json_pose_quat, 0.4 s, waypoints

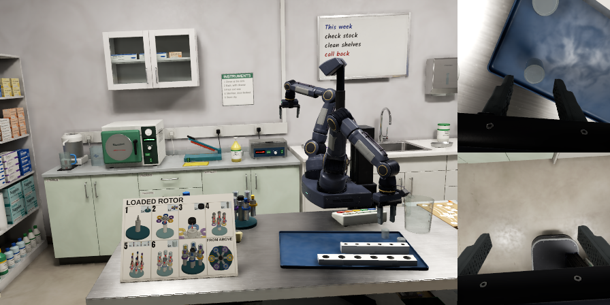R 169 -493 423, 1 -28 -96, -100 -4 0, 110. L -22 639 82, 0 0 -100, 96 26 0, 50. Base. Camera 662 2105 690, -2 -98 -19, -100 3 -4
{"right": {"position": [0.169, -0.493, 0.423], "rotation": [0.098, 0.713, -0.687, 0.099], "gripper": 0.110}, "left": {"position": [-0.022, 0.639, 0.082], "rotation": [0.001, 0.607, 0.795, -0.002], "gripper": 0.050}, "base": [0.000, 0.000, 0.000]}

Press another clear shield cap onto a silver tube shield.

{"left": {"position": [-0.021, 0.637, 0.080], "rotation": [-0.001, 0.607, 0.795, -0.001]}}
